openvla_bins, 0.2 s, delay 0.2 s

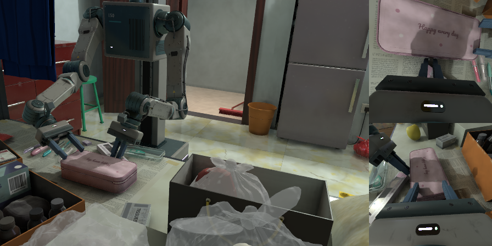R -376 96 1003, 72 65 -24, -51 27 -81, 60. L -242 125 1040, -38 92 -3, -90 -36 26, 12. Camera 522, 5 -94 -34

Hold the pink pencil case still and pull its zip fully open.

128 128 128 128 128 128 138 145 131 122 128 128 128 18
